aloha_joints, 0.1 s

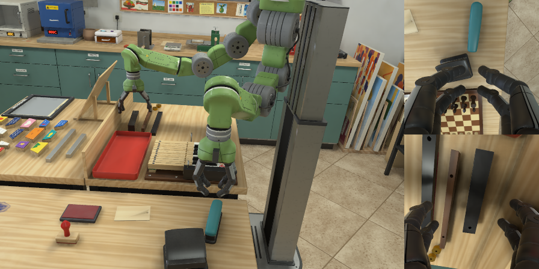R joints -7 35 10 58 133 130 124, 622 -134 80, 0 0 -100, 96 27 -1, 121, tips 18 -69 147, 18 68 147, -18 53 149, -18 -66 147. L joints 65 -11 77 49 65 -154 -5, 263 585 172, 0 0 -100, -100 10 0, 18, tips 19 17 147, 18 -17 146, -18 -17 146, -18 17 146. Torso joints 761. Base. Camera 304 1294 677, 0 -90 -45, -100 -2 6
[1.128, -0.195, 1.346, 0.859, 1.142, -2.692, -0.082, 0.15, 0.019, 0.017, 0.147, 0.018, -0.017, 0.146, -0.018, -0.017, 0.146, -0.018, 0.017, 0.146, -0.114, 0.614, 0.174, 1.010, 2.322, 2.265, 2.168, 0.96, 0.018, -0.069, 0.147, 0.018, 0.068, 0.147, -0.018, 0.053, 0.149, -0.018, -0.066, 0.147, 0.761, 0.000, 0.000, 0.000]

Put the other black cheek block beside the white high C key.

[1.125, -0.193, 1.345, 0.858, 1.140, -2.692, -0.080, 0.15, 0.019, 0.018, 0.146, 0.018, -0.018, 0.146, -0.018, -0.017, 0.146, -0.018, 0.018, 0.146, -0.108, 0.643, 0.125, 0.995, 2.360, 2.199, 2.378, 0.85, 0.018, -0.063, 0.146, 0.018, 0.057, 0.146, -0.018, 0.051, 0.146, -0.018, -0.056, 0.146, 0.761, 0.000, 0.000, 0.000]
